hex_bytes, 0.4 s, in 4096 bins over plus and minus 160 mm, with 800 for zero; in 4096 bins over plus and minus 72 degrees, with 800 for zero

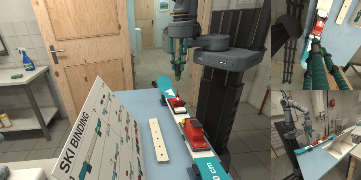R 188 233 688, 0 100 1, -47 1 -88, 31. Base. Camera 471, -3 45 89, 100 7 0

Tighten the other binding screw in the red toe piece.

8187F37FF7FD801D45E07800800800
